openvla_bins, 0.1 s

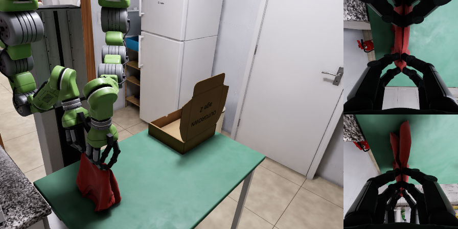R -301 121 899, 24 95 19, 68 -31 67, 2, tips 17 -7 146, 18 11 146, -18 6 148, -18 -4 147. L -225 160 841, -10 86 50, 68 -31 67, 0, tips 19 7 147, 18 -9 148, -18 -6 147, -18 10 146. Base. Camera 747, 7 -87 -48

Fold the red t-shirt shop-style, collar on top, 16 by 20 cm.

128 135 132 129 128 129 0 128 128 128 128 128 128 128 128 128 128 128 128 128 134 132 129 127 130 0 128 128 128 128 128 128 128 128 128 128 128 128 128 128 128
